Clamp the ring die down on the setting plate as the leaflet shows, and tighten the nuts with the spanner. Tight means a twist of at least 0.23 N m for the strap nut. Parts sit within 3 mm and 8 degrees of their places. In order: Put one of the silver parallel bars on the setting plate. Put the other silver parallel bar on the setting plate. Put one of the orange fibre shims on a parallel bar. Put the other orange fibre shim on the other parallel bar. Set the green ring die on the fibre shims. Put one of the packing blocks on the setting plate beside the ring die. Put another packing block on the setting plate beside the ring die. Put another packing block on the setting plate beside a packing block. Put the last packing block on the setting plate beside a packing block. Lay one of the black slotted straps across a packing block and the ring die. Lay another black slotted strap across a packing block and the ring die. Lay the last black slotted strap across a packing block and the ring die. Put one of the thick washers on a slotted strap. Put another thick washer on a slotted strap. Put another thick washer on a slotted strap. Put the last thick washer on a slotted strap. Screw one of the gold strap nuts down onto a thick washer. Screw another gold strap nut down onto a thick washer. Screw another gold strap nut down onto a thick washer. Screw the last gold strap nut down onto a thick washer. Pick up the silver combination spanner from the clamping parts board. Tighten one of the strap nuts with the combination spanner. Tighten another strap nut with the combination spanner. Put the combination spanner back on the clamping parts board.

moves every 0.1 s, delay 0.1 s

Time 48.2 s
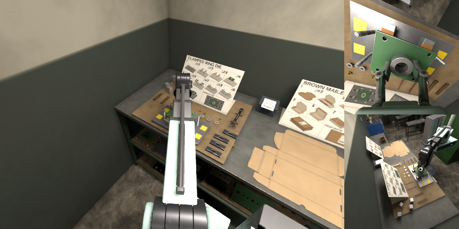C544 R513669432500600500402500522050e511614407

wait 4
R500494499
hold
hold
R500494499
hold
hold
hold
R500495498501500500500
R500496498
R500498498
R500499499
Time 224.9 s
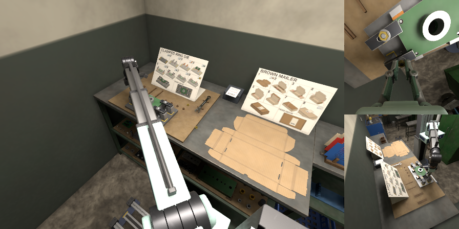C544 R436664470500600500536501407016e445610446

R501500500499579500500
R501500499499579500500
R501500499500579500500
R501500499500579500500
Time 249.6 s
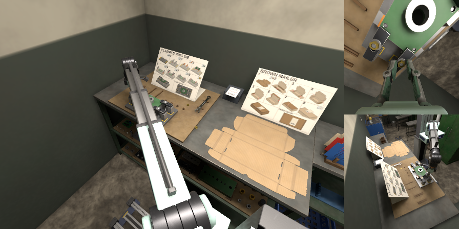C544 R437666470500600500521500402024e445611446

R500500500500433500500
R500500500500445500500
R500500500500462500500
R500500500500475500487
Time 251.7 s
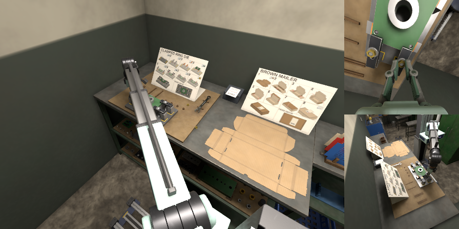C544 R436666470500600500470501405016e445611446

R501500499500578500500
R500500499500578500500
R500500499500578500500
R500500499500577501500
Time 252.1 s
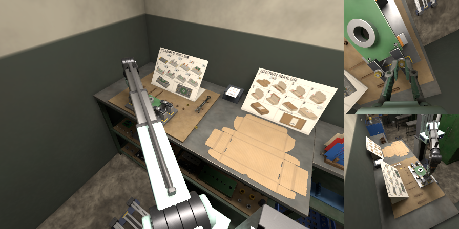C544 R437666470500600500407501463016e444611446

R500500499500577501500
R500500499500577501500
R500500499500577500500
R500500499500577500500
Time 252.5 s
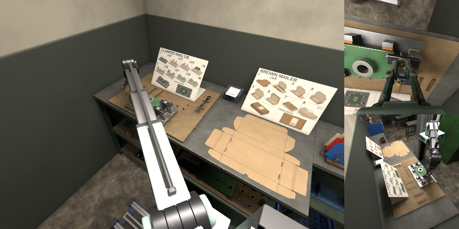C544 R436666470500600501413500548016e444611446

R500500499500577500500
R500500499500578501500
R500500499500575501500
R500500499500561501500
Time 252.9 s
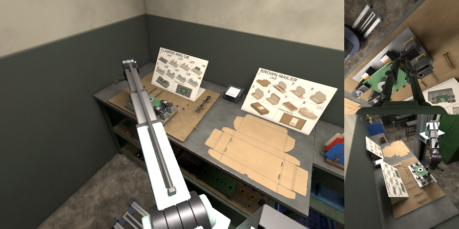C544 R437666470500600500482500598016e444611446

R500500499500545500500
R500500499500533500500
R500500499500528500500
R500500499500527500500
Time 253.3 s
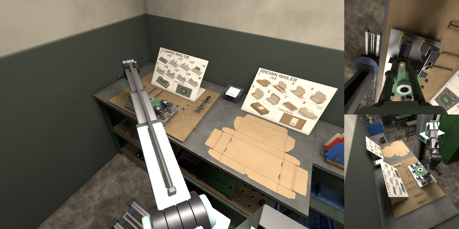C544 R437666470500600500535500594016e445611446

R500500499500525500500
R500500500500496500500
hold
hold
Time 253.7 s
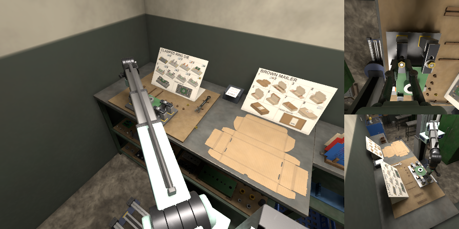C544 R437666470500600501548499587016e445611446

hold
R500500500500498500500
R500500500500499500510
hold
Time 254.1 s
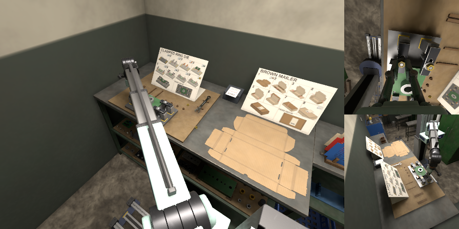C544 R437666470500600501542499591016e445611446

hold
hold
hold
hold
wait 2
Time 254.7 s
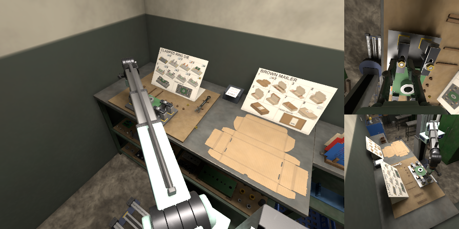C544 R437666470500600501542499591026e445611446

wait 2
R500493500500496500500
R501487500500491500507
R505482500500479500500
R511482500500468500500
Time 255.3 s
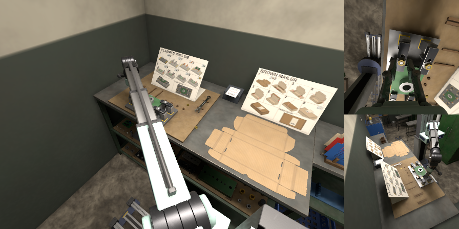C544 R437663470500600501536499593027e445609446

R519485501500460500500
R528489502500457500500
R538495503500456500500
R547500503500455500500
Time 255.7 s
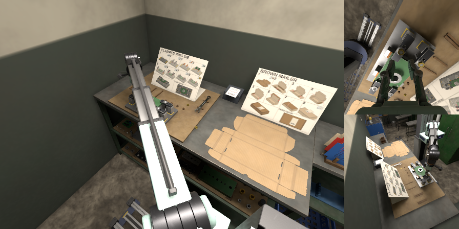C544 R443659470500600501492499600033e449605446

R556506503500455499500
R562510503500455499500
R561512503500456499500
R558512504500455500500
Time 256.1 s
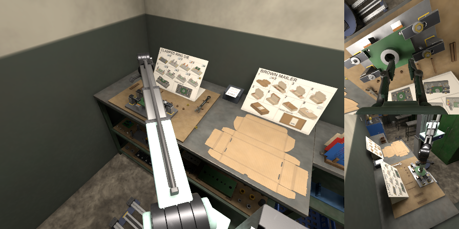C544 R462660471500600501444499583033e465606447

R554512503500455500500
R554513503500455500500
R553513503500455499500
R553513503500455499500
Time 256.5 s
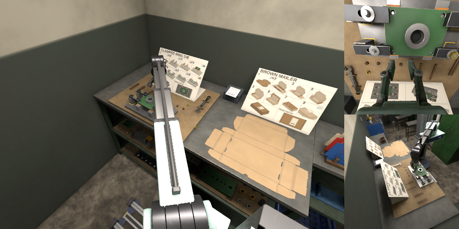C544 R480665472499600500411499545033e481609447

R553512503500455499500
R553512503500455499500
R554512503500455500500
R555513504500455500500
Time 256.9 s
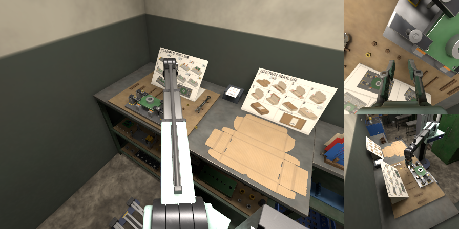C544 R498669473500600500400500494033e497613448

R558515504500455500500
R560518504500456499500
R555519503500456499500
R546520502500456499500
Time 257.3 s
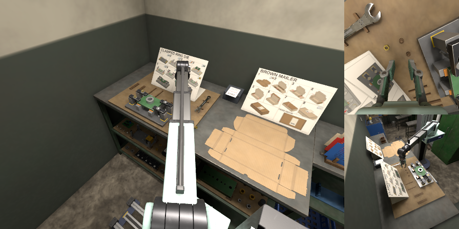C544 R517674474500600500416500446033e513617449

R532519501500460500500
R520517501500466500500
R509514501500476500500
R504511500500486500500
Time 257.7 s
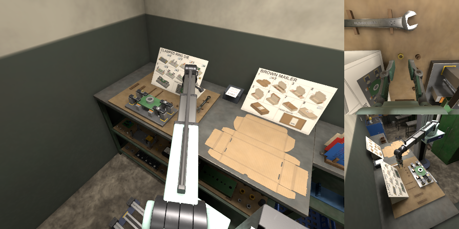C544 R528680474499600500447499415033e524623450

R501508500500493500500
hold
hold
hold
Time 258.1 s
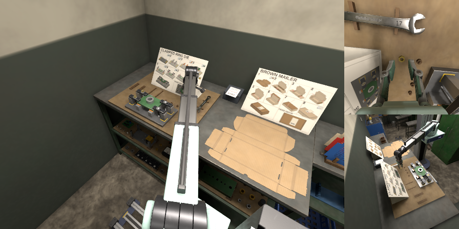C544 R528683474499600500455499411033e525625450

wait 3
R500508500501501499500
R500515499
R500519499
R500516500500501500500
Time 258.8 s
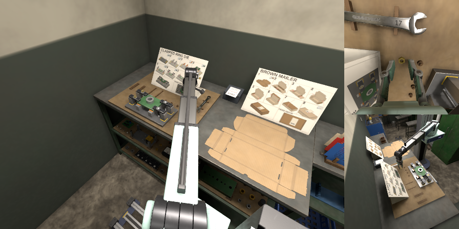C544 R528686474500600500454500411033e525627450

R500510500
hold
hold
R500501500500500500475
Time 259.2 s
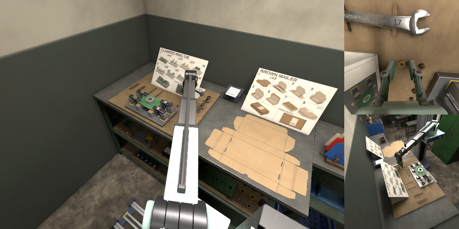C544 R528689474500600500454500411033e525631449

hold
hold
hold
hold
hold
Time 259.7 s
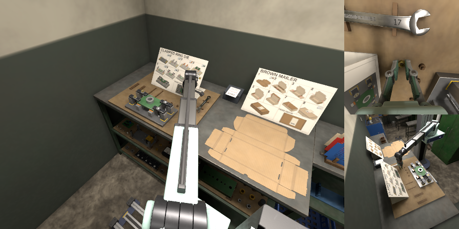C544 R528689474500600500454500411016e525631449

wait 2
R500492500500498500500
R499484499500495500500
R494479497500484500500
R487478494500472500500
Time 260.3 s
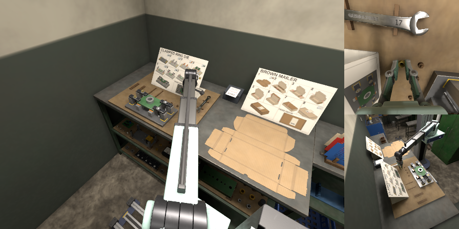C544 R528686474500600500457500410016e525629449

R475476489500462500500
R464473483500458500500
R458473481500457500500
R457474481500457500500
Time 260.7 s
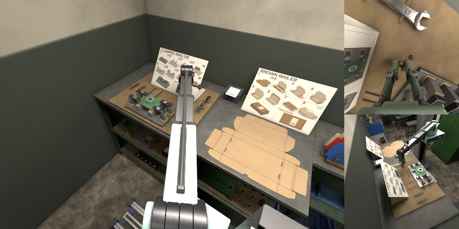C544 R519678470500600500497500400016e519623446

R459476481500457500500
R460477482500457500500
R459477481500457500500
R459477481499458500500
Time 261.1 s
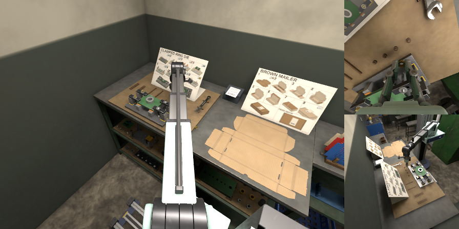C544 R506670464500600501545501411016e506615440

R458478481499458500500
R459479482500459500500
R468486486500462500500
R479493491500468500500
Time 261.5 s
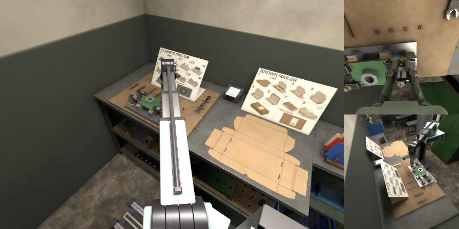C544 R492662458501600500582500442016e494609434

R490501496500478500500
R496506498500488500500
R499506499500495500500
R500504500
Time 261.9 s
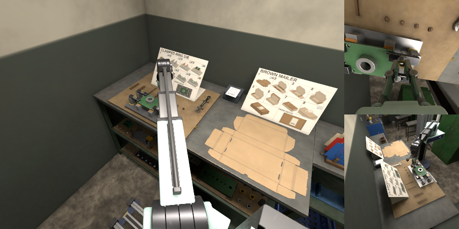C544 R488663457501600501593500464016e490608432

hold
hold
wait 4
R500500499499500501500
R500501499
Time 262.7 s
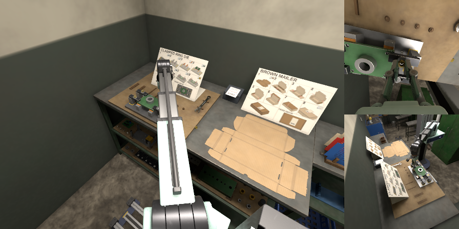C544 R488663457501600501593500465016e490609432

R500502500
R500503500
R500504500
hold
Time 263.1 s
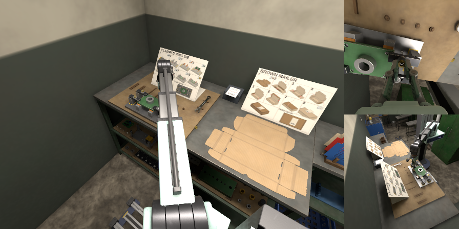C544 R488664456500600500594500465016e490609432

R500502500
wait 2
R500502500500524500504
R500501500500548500500
R500501500500567500500
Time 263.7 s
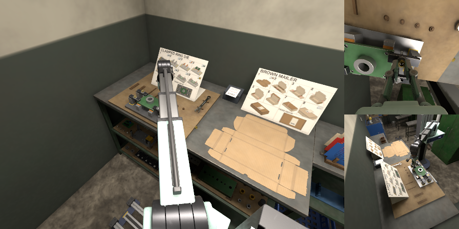C544 R488664457500600500591500460016e490610432

R500501500500574500500
R500501500500576500500
R500501500500576500500
R500501500500576500500
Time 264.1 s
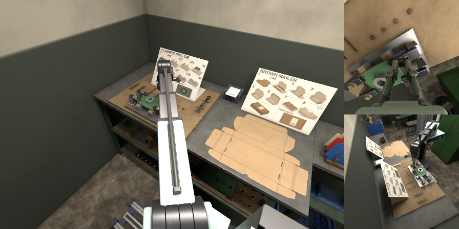C544 R488664457500600500535500406016e490610432

R500501500499577500500
R500501500499577500500
R500501500499577500500
R500501500500576500500
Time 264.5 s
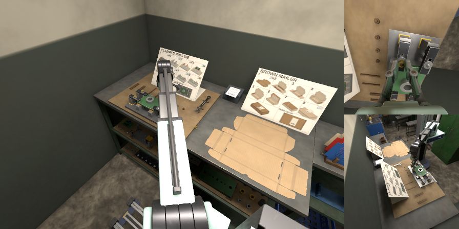C544 R488664457500600500450500413016e490610432

R500501500500576500500
R500501500500576500500
R500501500500576500500
R500501500500577500500
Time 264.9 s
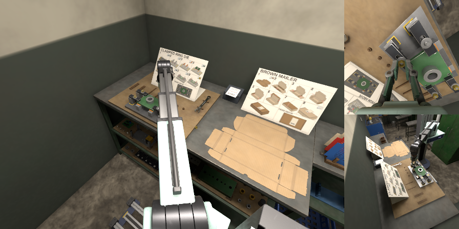C544 R488664457500600500402500482016e490610432

R500501499500577500500
R500501499500577501500
R500501499500576501500
R500501499500576501500
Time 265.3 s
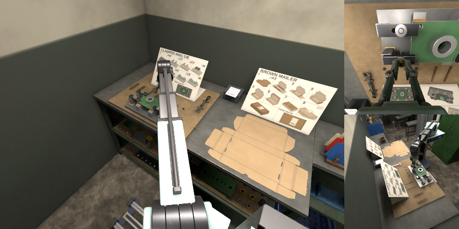C544 R488664457500600500424500565016e490610432

R500501499499576500500
R500501499499576500500
R499501500499576500500
R499501500500577500500
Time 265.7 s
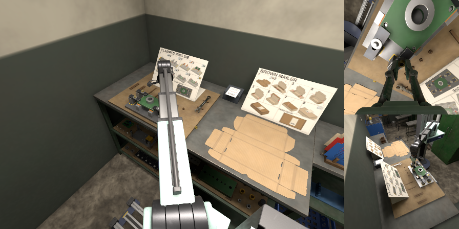C544 R488664457500600500501500600016e490610432

R499501500500575500500
R499501500500566500500
R500500500500554500500
R500500500500538500500
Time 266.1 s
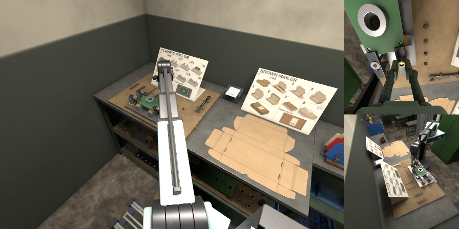C544 R488664457500600500575500566016e490610432

R500500500500525500510
R500500500500513500508
R500500500500506500500
hold
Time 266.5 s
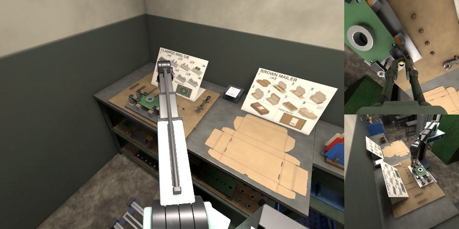C544 R488664456500600500594500535024e490610432

hold
hold
R500500500500475500500
R500500500500450500500
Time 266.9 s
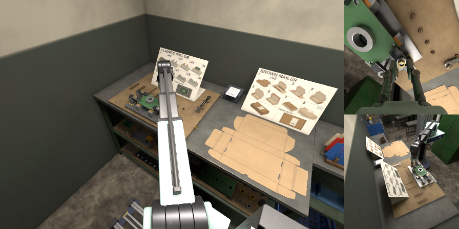C544 R488664456500600500594500534024e490610432

R500500500500431500500
R500500500500425500500
R500500500500423500500
R500500500500423500500
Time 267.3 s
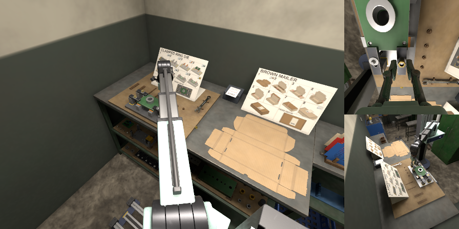C544 R488664456500600500545500589024e490610432

R500500500500422500500
R500500500500422500500
R500500501500422500500
R500500501500422500500
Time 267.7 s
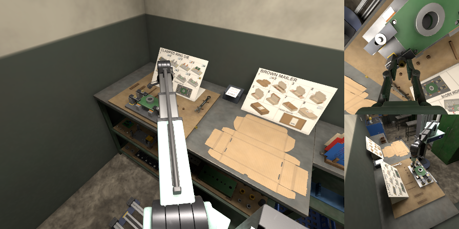C544 R488664456500600500459500591024e490610432

R500500500500422500500
R500500500500422500500
R500500500500423500500
R500500500500423500500
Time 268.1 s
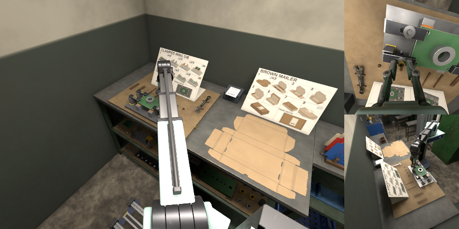C544 R488664457500600500403500525024e490610432

R500500500500422500500
R500500500500422500500
R500500500500422500500
R500500500500422500500
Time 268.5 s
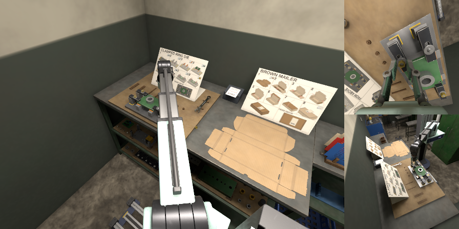C544 R488664457500600500420500440024e490610432

R500500500500422500500
R500500500500422500500
R500500500500422500500
R499500500500424500500
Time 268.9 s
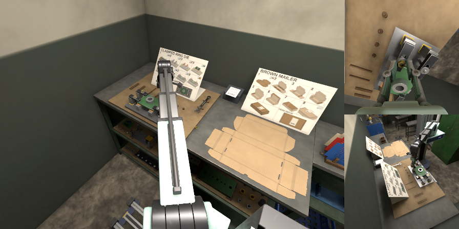C544 R488664457500600500496500400024e490610432

R499500500500433500500
R500500500500445500500
R500500500500462500500
R500500500501475500488
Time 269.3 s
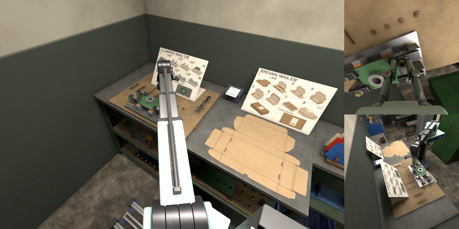C544 R488664457500600500565500424024e490610432

R500500500
R500500500500494500500
hold
R500500500
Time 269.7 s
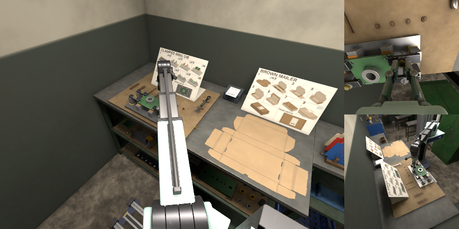C544 R488664457500600500576500435017e490610432

hold
R500500500500500500494
hold
hold
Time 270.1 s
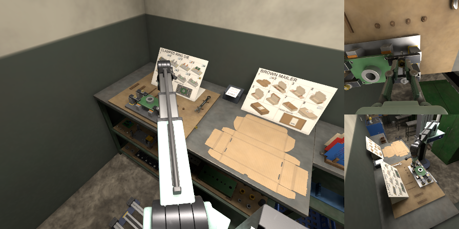C544 R488664457500600500576500435016e490610432

R500500500500525500500
R500500500500550500500
R500500500500569500500
R500500500500575500500
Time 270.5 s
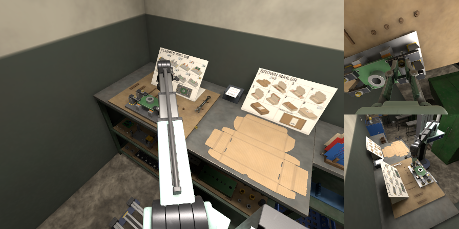C544 R488664457500600500551500414016e490610432

R500500500500577500500
R500500500500578500500
R500500500500578500500
R500500500500578500500
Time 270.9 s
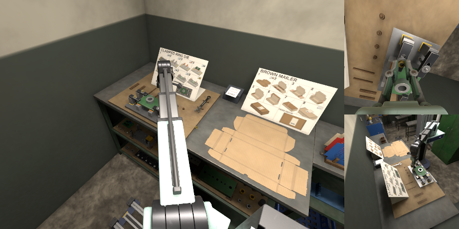C544 R488664457500600500467500406016e490610432

R500500500500578500500
R500500500500578500500
R500500500500578500500
R500500500500578500500
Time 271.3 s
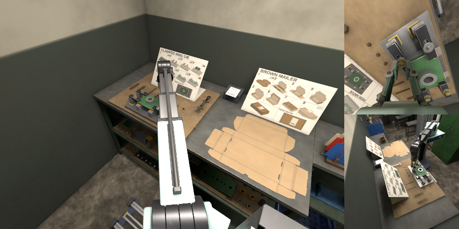C544 R488665457500600500406500467016e490610432

R500500500500578500500
R500500500500577500500
R500500500500577500500
R500500500500578501500
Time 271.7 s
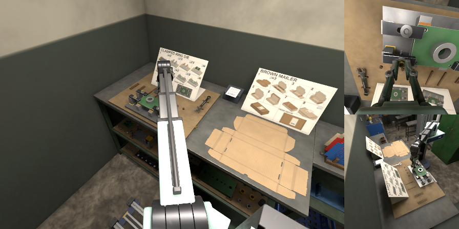C544 R488665457500600500415500553016e490610432

R500500500500578501500
R500500500500578500500
R500500500500578500500
R500500500500578500500
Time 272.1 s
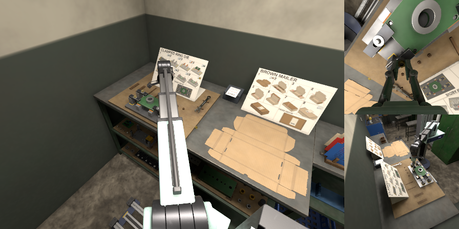C544 R488665457500600500488500599016e490610432

R500500500500578500500
R500500500500576500500
R500500500500567500500
R500500500500555500500
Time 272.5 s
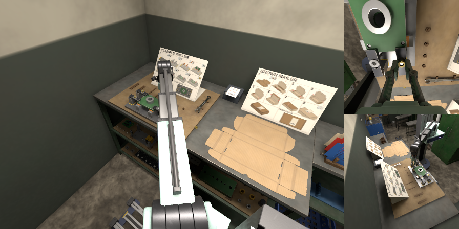C544 R488665457500600500569500572016e490610432

R500500500500539500500
R500500500500525500510
R500500500500513500508
hold
